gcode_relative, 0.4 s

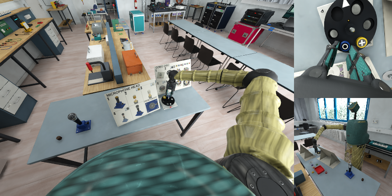R 748 -351 920, 0 0 -100, 38 92 0, 32. Base. Head -10 50. Camera 126 -15 1656, 63 -11 -77, -17 -98 0

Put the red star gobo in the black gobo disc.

G91 G1 X17.0 Y19.8 Z41.7 A0.1 B0.0 C2.8 S44.5
